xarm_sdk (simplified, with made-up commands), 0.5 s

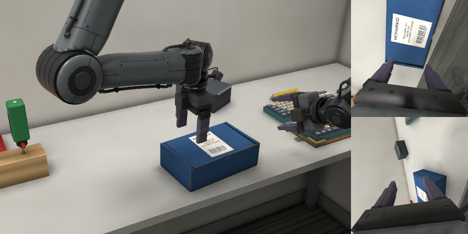R 18 -153 973, 90 -1 -43, -43 0 -90, 70. L 102 89 952, 4 -1 -100, -100 1 -4, 80. Base. Camera -701 687 1518, 73 -50 -47, -56 -83 1
right.set_servo_cartesian([17.5, -152.8, 972.9, -115.4, -0.1, -90.3])
right.set_gripper_position(631)
left.set_servo_cartesian([102.0, 89.1, 952.2, -177.8, -0.3, -90.5])
left.set_gripper_position(727)
base.move(0.0, 0.0, 0.0)

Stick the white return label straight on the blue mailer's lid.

right.set_servo_cartesian([17.5, -162.0, 975.8, -115.1, 0.0, -90.4])
right.set_gripper_position(850)
left.set_servo_cartesian([102.2, 173.7, 981.2, -177.9, -0.1, -90.6])
left.set_gripper_position(850)
base.move(0.0, -0.1, 0.0)
